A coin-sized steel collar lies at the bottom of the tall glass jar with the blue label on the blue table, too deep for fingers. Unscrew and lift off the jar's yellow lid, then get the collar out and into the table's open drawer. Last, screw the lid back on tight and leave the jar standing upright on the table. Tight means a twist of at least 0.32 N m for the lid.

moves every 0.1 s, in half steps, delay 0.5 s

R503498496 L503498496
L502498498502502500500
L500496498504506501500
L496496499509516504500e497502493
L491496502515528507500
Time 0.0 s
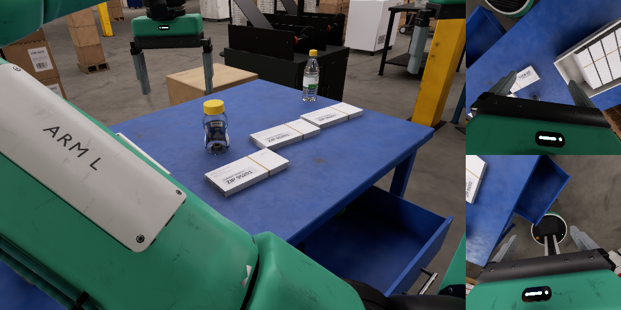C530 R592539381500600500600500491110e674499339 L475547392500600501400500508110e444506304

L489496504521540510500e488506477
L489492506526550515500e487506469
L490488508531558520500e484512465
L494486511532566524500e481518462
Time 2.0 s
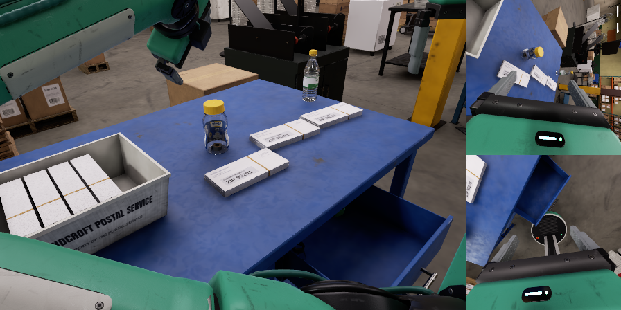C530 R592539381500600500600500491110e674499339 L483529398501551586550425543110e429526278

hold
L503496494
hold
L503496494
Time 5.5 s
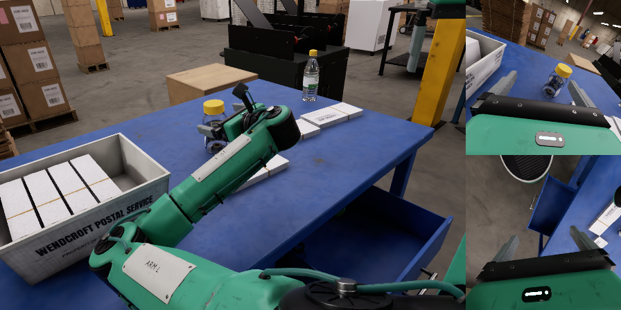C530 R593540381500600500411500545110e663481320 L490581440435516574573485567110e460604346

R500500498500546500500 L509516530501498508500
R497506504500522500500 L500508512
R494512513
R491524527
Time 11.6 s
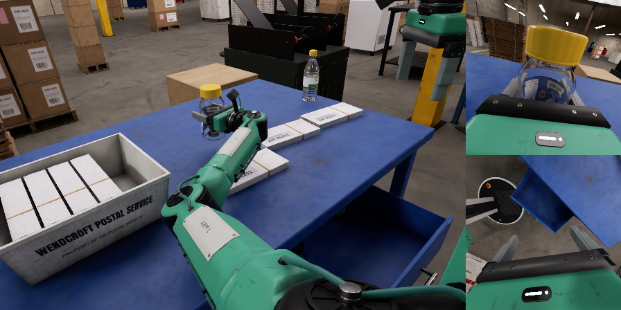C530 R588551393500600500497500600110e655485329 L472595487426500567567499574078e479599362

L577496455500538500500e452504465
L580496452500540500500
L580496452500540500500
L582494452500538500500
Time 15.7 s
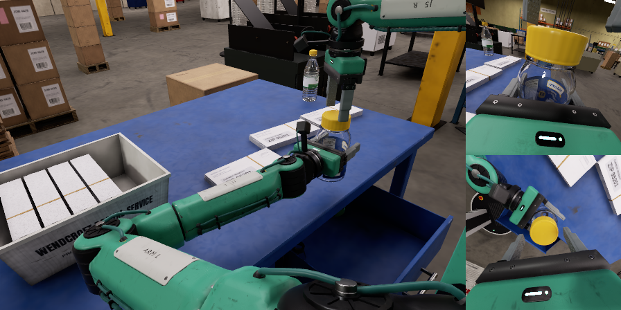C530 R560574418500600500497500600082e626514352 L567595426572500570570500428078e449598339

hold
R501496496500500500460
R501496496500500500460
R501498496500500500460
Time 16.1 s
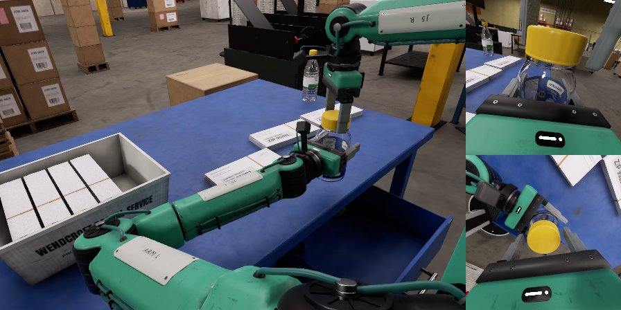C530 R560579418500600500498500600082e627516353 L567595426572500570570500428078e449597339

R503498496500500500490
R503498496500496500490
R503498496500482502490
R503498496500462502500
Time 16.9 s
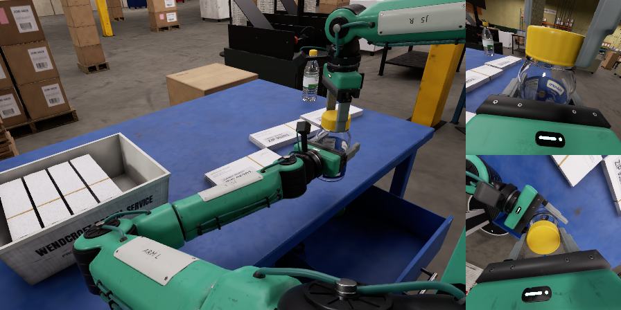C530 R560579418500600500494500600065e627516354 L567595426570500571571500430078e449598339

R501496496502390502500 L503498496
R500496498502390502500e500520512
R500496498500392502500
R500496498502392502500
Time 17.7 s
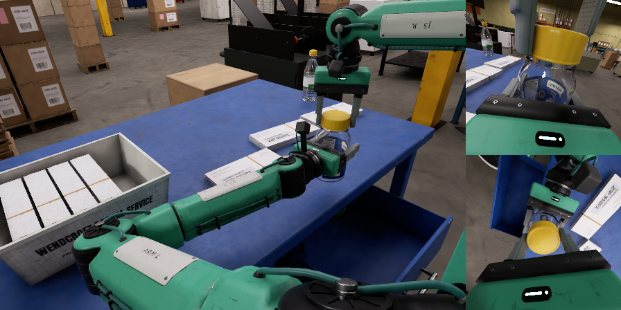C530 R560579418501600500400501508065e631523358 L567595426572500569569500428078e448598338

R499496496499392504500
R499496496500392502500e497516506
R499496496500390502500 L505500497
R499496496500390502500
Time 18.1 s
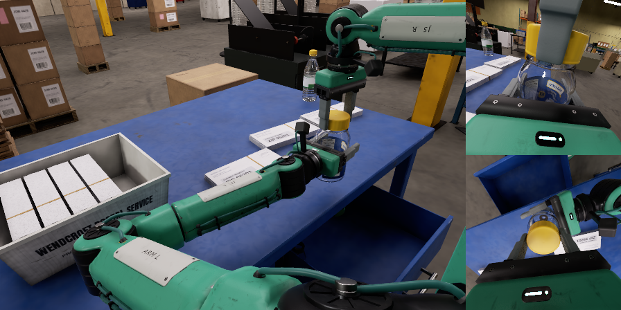C530 R560579418501600500425501434065e633526360 L567596426572500569569500428078e449598338

R499496496500390502500
R499496496500392502500
R499496494500392502500
R499496494500390502500 L505500497
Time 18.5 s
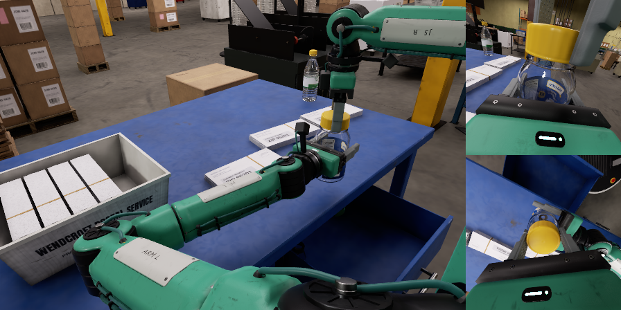C530 R560579418501600501495501400065e634529361 L567596426572500569569500428078e448598338

R499496494498390502500 L504500499
R499496494498392502500e491512502
R499496494500392502500
R499494494500394502500 L504500499
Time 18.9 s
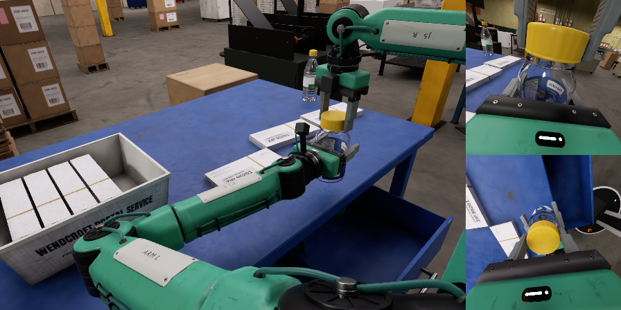C530 R560580418501600501568500427065e634532362 L567596426572500569569500428078e448598338

R501494494498416500500
R503496496500442500500
R501490496500470500500
R503478496
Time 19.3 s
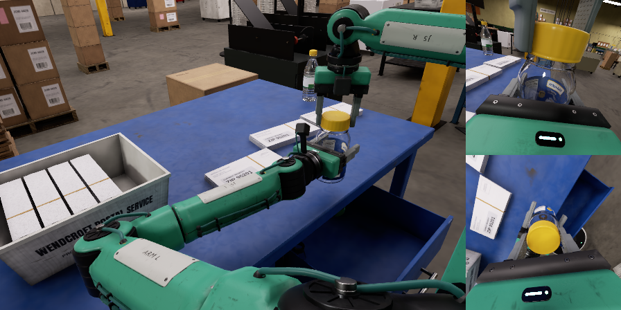C530 R560580418500600501600500508065e635535363 L567596425572500569569500428078e449598338

R503454496500498500500
R503436496
R501436496
R503450496
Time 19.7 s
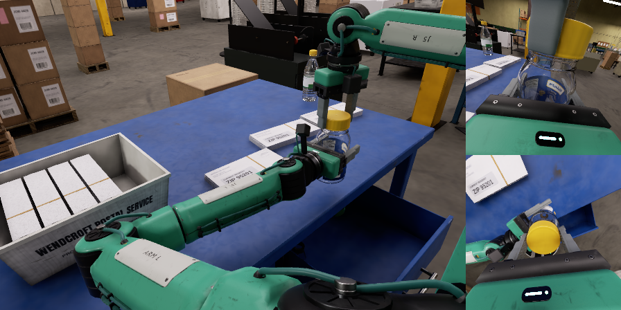C530 R560579418500600500590500543065e635536363 L567597426572500569569500428078e449599338

R503472496
hold
hold
L503498492497500504500
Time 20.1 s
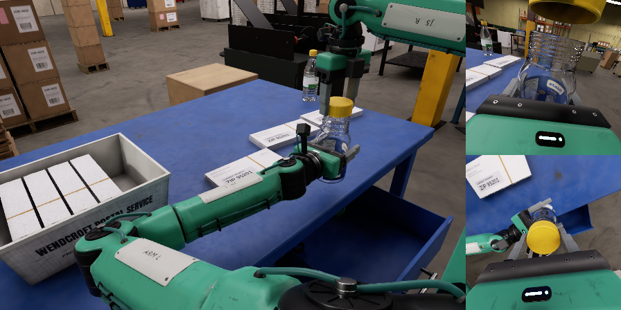C530 R560568418500600500590500543065e632531361 L567596426572500569569500428078e449599338

L505502485492500509500
L509508473487500516500
L512512466482500521500
L514516460477500526500
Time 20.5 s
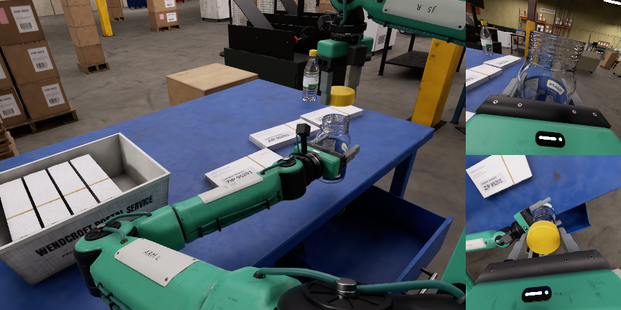C530 R560564418500600500590500543065e631529361 L567597426572500569569500428078e449599338

L513518454474502528500
L513520452474502530500
L513520452472502529500
L513518452472502529500
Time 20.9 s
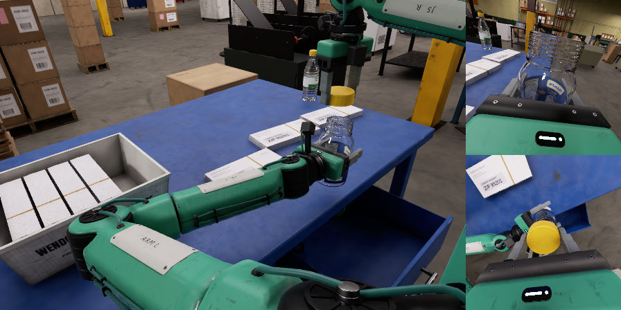C530 R560564418500600500590500543065e631529361 L569599421571513569569501428078e447587341

L513518452474502530500
L513522452474502530500
L511526453472502529500e543432530
L510528457472502529500e549438531
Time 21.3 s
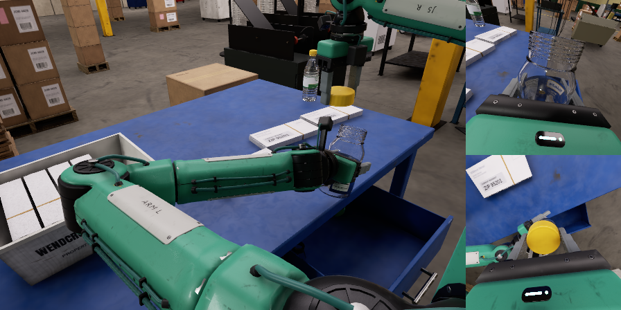C530 R560564418500600500590500543065e631529361 L571604412567539563569501427078e448567347

L510530459474502530500e553448532
L508534459474502530500e553456530
L507534461474502530500
L507536461474502528500
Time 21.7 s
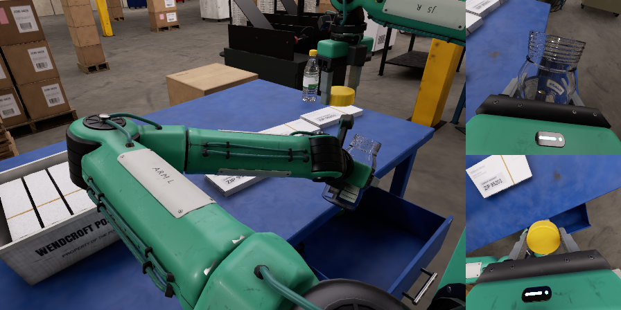C530 R560564418500600500590500543065e631529361 L573609402556564553568501426078e455552352

L507540463474500528500
L504556468477500524500
L502572476480502523500
R502498498 L499590484482502519500e553532534
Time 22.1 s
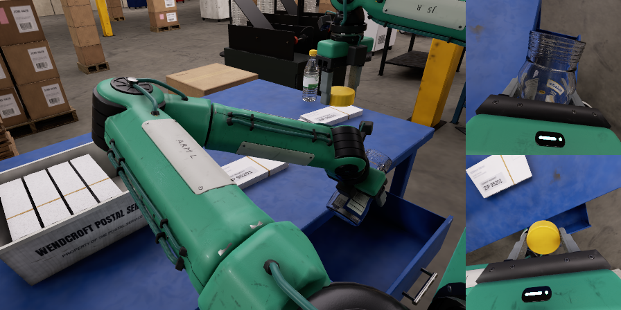C530 R560564418500600500590500543065e631530361 L574617394541583538566501425078e465542358

L498600487485502517500
L498604489487500518500
L498604489487500518500
L500596490485500517500
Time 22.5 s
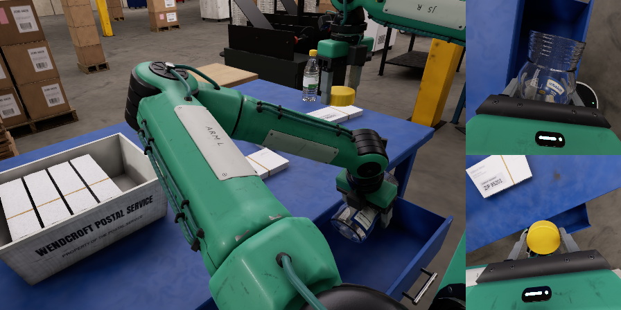C530 R560564418500600500590500543065e631529361 L575630388525594522566501424078e476542365

L498586491484500519500e557552523
L497566493482500521500e559538521
L499546494479500525500
L501526496477500526500
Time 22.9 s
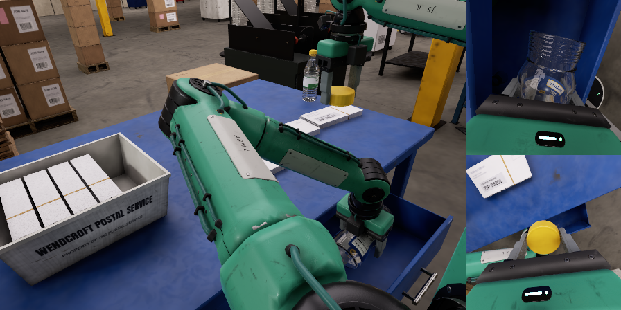C530 R560564418500600500590500543065e631529361 L574653386512599511565501424078e487553372

L501514496476500528500
L502496500476500530500
L502486498476500530500
L504476499476502530500
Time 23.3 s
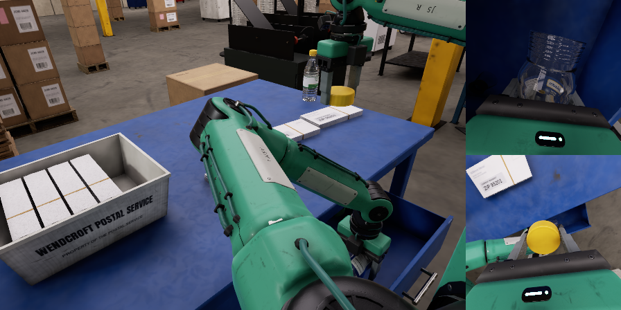C530 R560564418500600500590500543065e631528361 L574668385497600498565500424078e499561376

L508470503476502528500e552534504
L509470504477500526500
L506476503479500525500
L506478503486500520500
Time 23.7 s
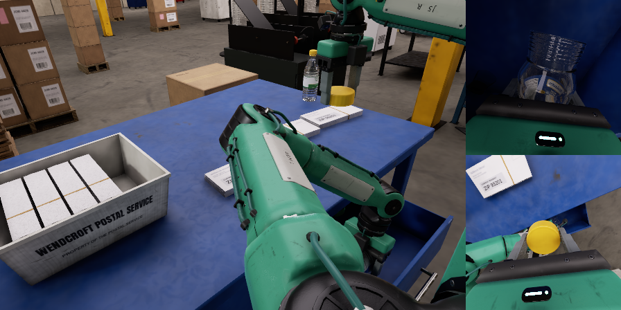C530 R560564418500600500590500543065e631528361 L574670385476595480565500424078e512566378

L504488499492500513500
L502492498
hold
hold
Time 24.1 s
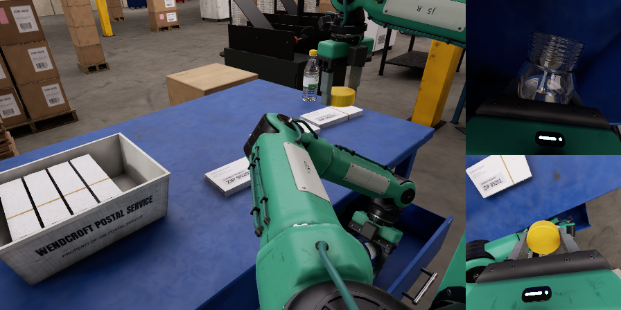C530 R560564418500600500590500543065e630530360 L575665386458584465564500424078e523571378

hold
hold
hold
L500496500
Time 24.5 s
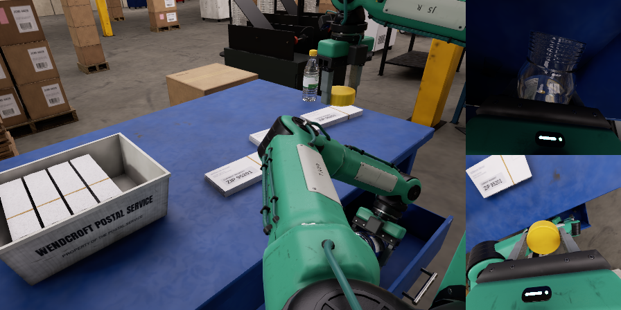C530 R560564418500600500590500543065e630530360 L575664386454580461564500424078e526572378

hold
L500498500
hold
hold
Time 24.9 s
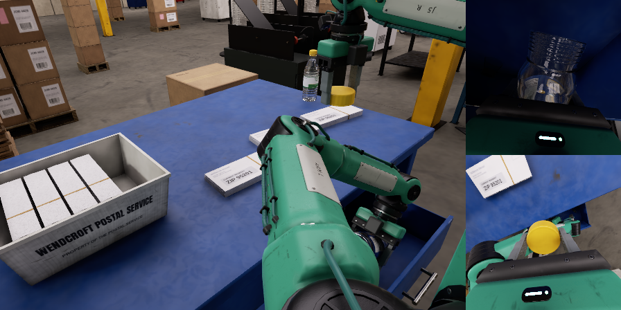C530 R560564418500600500590500543065e630530360 L575664386454580461564500424078e526572378

hold
hold
L500494498503500496500
L499490496508500491500
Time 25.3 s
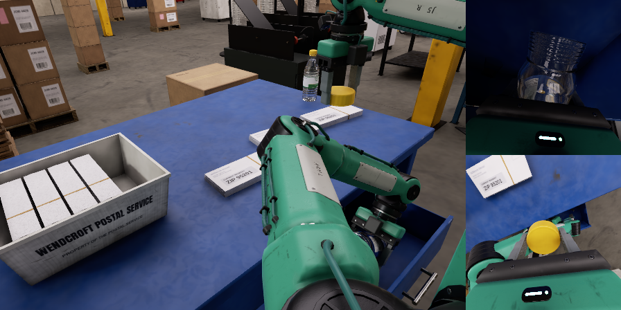C530 R560564418500600500590500543065e630530360 L575664386454580461564500424078e526572378

L497486495513500484500
L495482495518500479500
L495478493521500473500
L495472493524500470500e428462495
L497458495526498470500e428456491
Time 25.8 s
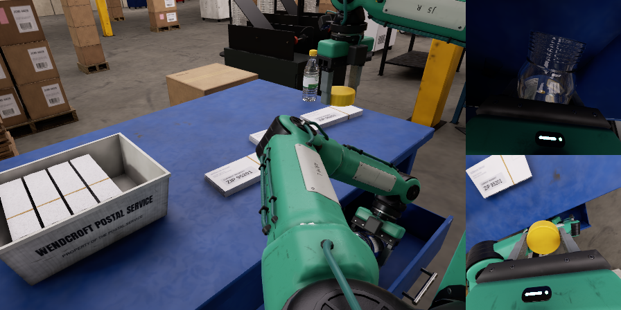C530 R560564418500600500590500543065e630530360 L575663386456582463565500424078e524571378

L498442500526498470500e427452486
L500422500526500472500e426448480
L501400504526500472500e427440474
L503390505526498472500e427440468
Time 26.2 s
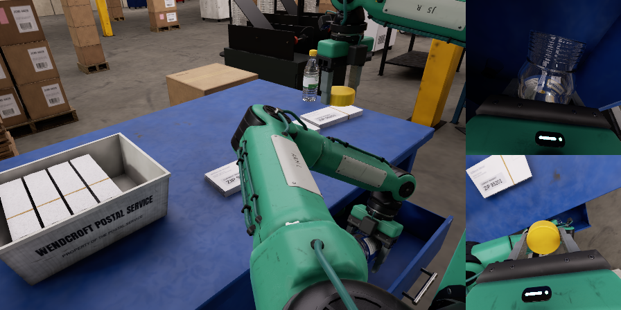C530 R560564418500600500590500543065e631529361 L574660385473593477564500423078e510564378

L503390507526498472500e427450466
L502404511524500472500e433464465
L501418518524500472500e437474466
L500440524526498472500
